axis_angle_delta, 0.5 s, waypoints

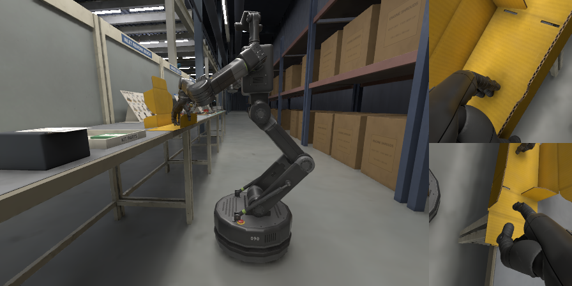R 397 -297 929, -10 -28 -96, 38 88 -29, 0, tips 31 83 88, 27 143 97, 5 40 64, -10 37 59, -23 37 54. L 431 68 854, -30 16 -94, -84 42 34, 78, tips 19 -10 123, 21 -104 125, 4 -101 124, -13 -108 121, -28 -105 101. Base. Camera 102 1261 938, 12 -98 -18, -99 -11 -2

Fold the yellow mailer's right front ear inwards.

right position: -3.3 -0.6 -3.7; rotation: -0.41 0.25 0.88 12.7; thumb: 0.0 0.0 0.0; index: 0.0 0.0 0.0; middle: 0.0 0.0 0.0; ring: 0.0 0.0 0.0; little: 0.0 0.0 0.0
left position: -0.3 0.2 -0.8; rotation: 0.52 0.85 0.02 2.3; gripper: 7.9; thumb: 0.0 0.0 0.0; index: 0.0 -0.2 0.0; middle: 0.0 -0.1 0.0; ring: 0.0 0.0 0.0; little: 0.0 0.0 0.0
base: 0.0 0.0 0.0
